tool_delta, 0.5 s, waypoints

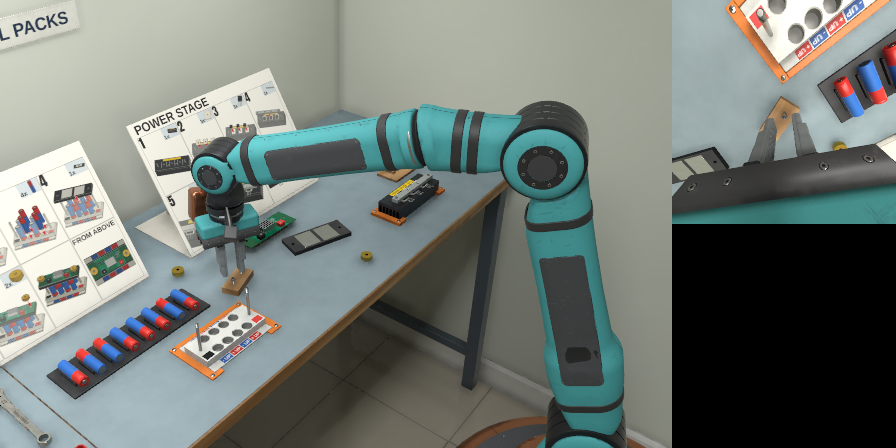R -206 794 1058, 0 100 0, -89 0 -46, 23. Camera 850, 0 55 84, 100 1 0

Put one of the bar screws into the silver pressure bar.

R500500520500500500500
